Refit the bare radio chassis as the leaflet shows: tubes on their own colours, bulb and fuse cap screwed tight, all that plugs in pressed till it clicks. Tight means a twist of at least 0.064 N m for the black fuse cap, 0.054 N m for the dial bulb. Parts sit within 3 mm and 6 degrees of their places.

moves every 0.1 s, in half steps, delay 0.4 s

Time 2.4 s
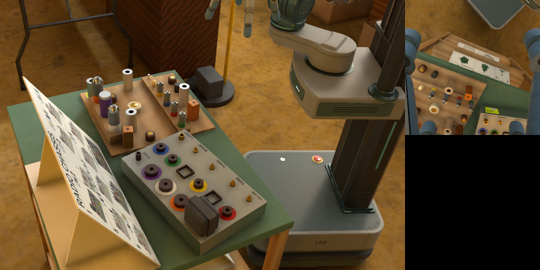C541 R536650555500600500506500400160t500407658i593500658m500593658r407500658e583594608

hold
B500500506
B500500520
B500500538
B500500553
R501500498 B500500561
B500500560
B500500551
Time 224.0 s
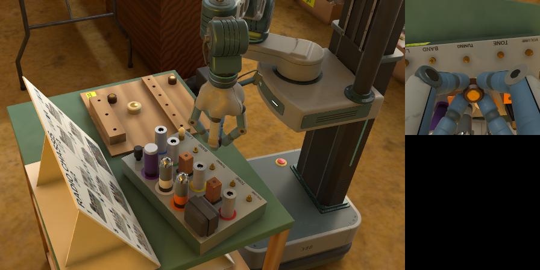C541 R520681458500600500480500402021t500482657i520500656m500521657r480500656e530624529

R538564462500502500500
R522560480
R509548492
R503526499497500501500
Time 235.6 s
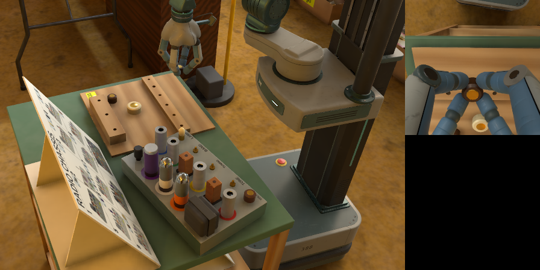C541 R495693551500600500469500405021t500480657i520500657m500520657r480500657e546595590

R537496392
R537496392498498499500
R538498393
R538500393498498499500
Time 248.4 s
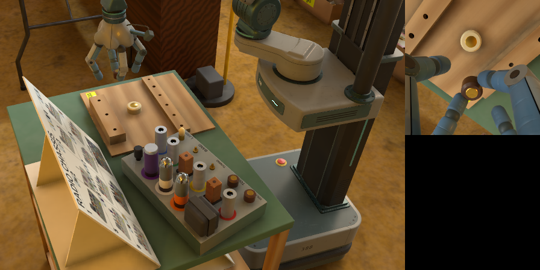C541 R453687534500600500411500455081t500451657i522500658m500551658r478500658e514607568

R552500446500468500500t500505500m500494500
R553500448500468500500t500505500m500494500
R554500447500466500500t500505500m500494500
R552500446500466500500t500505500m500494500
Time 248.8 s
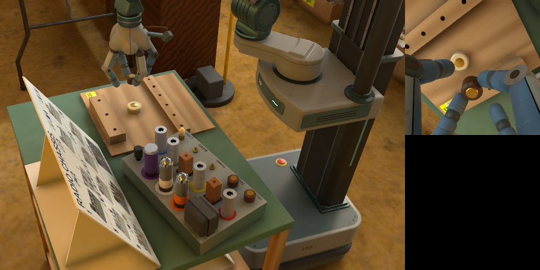C541 R464684523500600500422500437069t500457657i522500658m500545658r478500658e520604565

R554500447499468497500t500505500m500494500
R554500447499468497500t500505500m500494500
R553500448500468500500t500505500m500494500
R554500447500468500500t500505500m500494500
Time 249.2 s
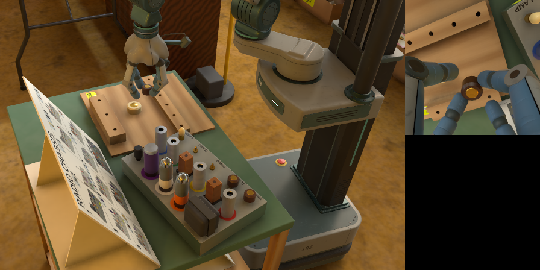C541 R475684511500600501439500421055t500464657i522500658m500538658r478500658e524604562

R552502446500470500500t500505500m500494500
R551504448500470500500t500505500m500494500
R553508448500472500500t500505500m500494500
R553516448501472498500t500505500m500494500
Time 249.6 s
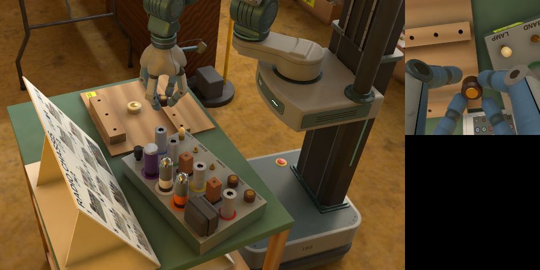C541 R486684500500600500460500408041t500470657i522500658m500530658r478500658e528603557

R546526452499474497500t500499500m500494500
R539534458498476499500t500501500i497500499m500498499r503500499e505518472
R531538470500478500500t500508496i487500494m500489494r513500494
R521540482500480500500t500515493i478500488m500480489r523500488
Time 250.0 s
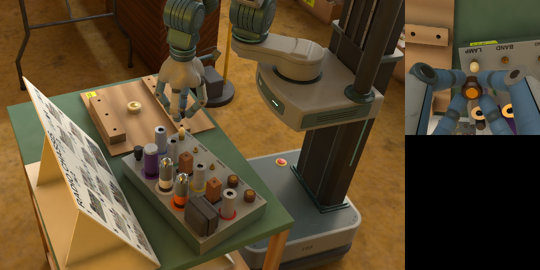C541 R498685489500600501481500402028t500476657i522500658m500523658r478500658e531603551

R510536491498482499500t500519490i471500483m500474484r529500483
R503528497498484499500t500518491i472500484m500475485
R500516500
R500506500m500476486r527500484
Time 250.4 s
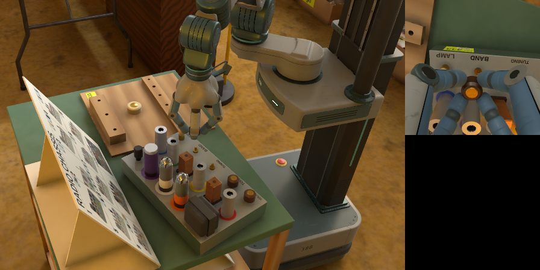C541 R506692480500600501499501400024t500477658i522500658m500520658r479500658e532606544

hold
hold
R498502499499500502500
R498504499
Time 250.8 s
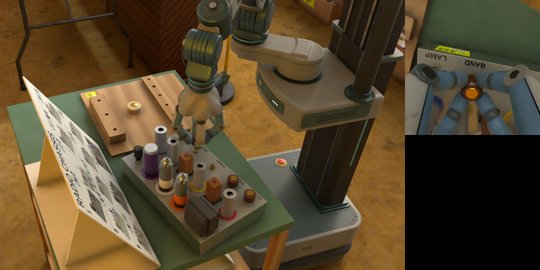C541 R508698479501600500510500400022t500478657i521500657m500519657r480500657e531608542

R498506499
R498510499
R500512500
R500514500
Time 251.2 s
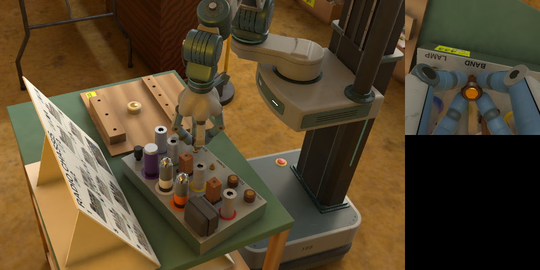C541 R508698479500600500510500400022t500478657i521500657m500519657r480500657e532608542

R500514500
R500516500
R500516500i472499484r527499484
R499516502i472499484r527499484
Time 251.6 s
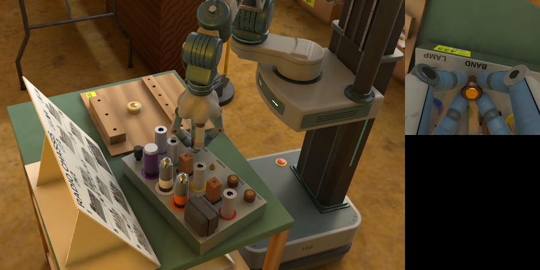C541 R507700479500600500510500400022t500478657i521500657m500519657r480500657e531608541

R501518503i473499484r527499484
R501520503i473498484r527498484
R499522502i473498485r527498485
R499522502
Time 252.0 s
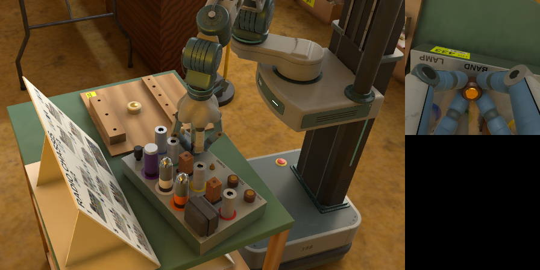C541 R507703479500600500510500400021t500478657i521500657m500519657r480500657e531609540

hold
hold
R501512503
R501504503
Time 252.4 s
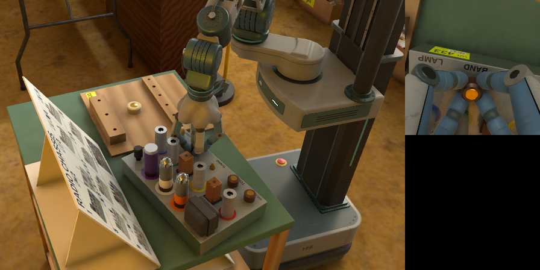C541 R507704478499600499510499400021t500479656i520500657m500519656r481500657e531609540

R501498503
R499492502
R499490502m500475485r528500484
hold
hold
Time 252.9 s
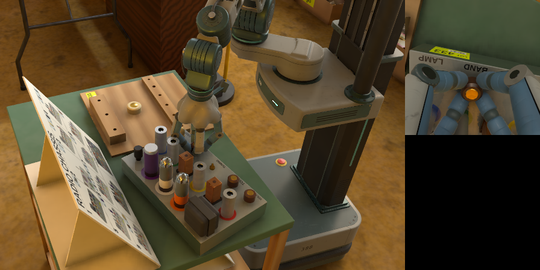C541 R507703478500600500510500400021t500479656i520500657m500519657r480500657e531609540

Rt500509496i485500493m500487493r515500493
Rt500501500i500500499m500501500r500500499
Rt500498500i502500500m500502500r498500500
R501490503t500496500i504500500m500503500r496500500
R499476504t500496500i503500500m500503500
R493460508t500498500
R479444525i503500500m500503500r496500500
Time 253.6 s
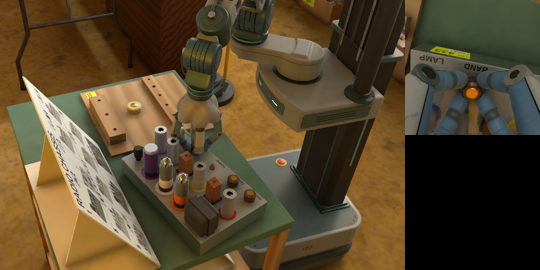C541 R507703479500600500510500400024t500478657i522500658m500520657r479500658e531609540

R464436545500502500500m500503500
R447446562500510500500t500499501
R437460574500518500500
R430476582500522500500t500499500
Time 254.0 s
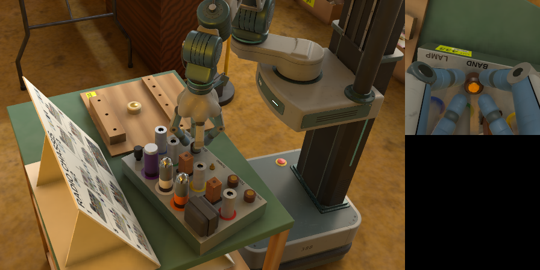C541 R507698479500600500510500400031t500474657i525500658m500524657r476500658e532607543

R427486585500526500500
R427496585502528501500
R427502583502528501500r500500499e483508538
R429510584500528500500
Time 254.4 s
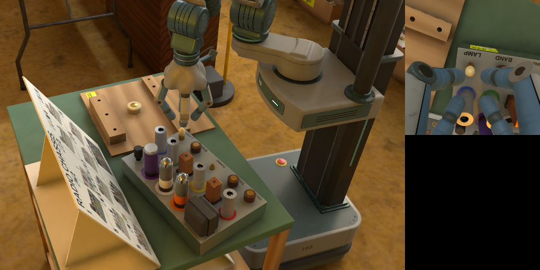C541 R497687491500600499503499400035t500473658i527500658m500527657r472500658e531603553

R429520584500526500500
R431536578500518500500
R438552570500512500500
R452568555
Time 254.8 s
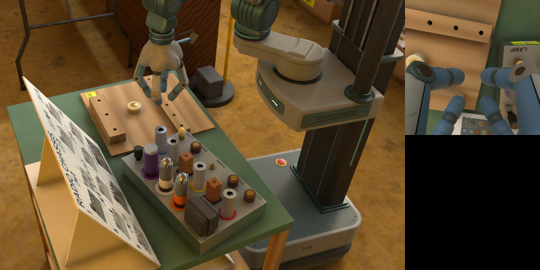C541 R481685509499600500484500401035t500473657i528500658m500527658r472500658e527602562

R466576537
R483568520
R493550508
R499526502
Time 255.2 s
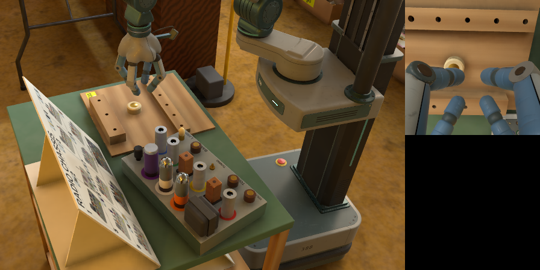C541 R467692526500600499469500405035t500473657i528500658m500527658r472500657e521605568

R500510500
hold
hold
R502510501502502501500t500494500i506500500m500507500r494500500
